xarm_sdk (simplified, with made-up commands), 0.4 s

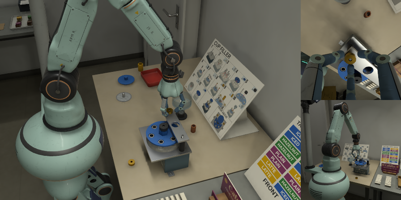R 367 -74 983, 1 0 -100, 22 -98 0, 36, tips 0 -26 146, 22 13 146, -23 13 147. Base. Camera 51 -893 1727, 22 75 -62, 96 -29 -2
arm.set_servo_cartesian([367.5, -73.8, 982.6, -180.0, -0.4, 12.7])
arm.set_gripper_position(214)
arm.move_thumb(0.0, -25.5, 146.3)
arm.move_index(22.5, 13.1, 146.2)
arm.move_middle(-22.7, 12.8, 146.6)
base.move(0.0, 0.0, 0.0)

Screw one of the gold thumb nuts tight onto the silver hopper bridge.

arm.set_servo_cartesian([367.2, -73.9, 982.8, -180.1, 0.0, 64.2])
arm.set_gripper_position(213)
arm.move_thumb(0.0, -25.6, 146.3)
arm.move_index(22.4, 13.0, 146.1)
arm.move_middle(-22.7, 12.4, 146.1)
base.move(0.2, 0.0, 0.0)
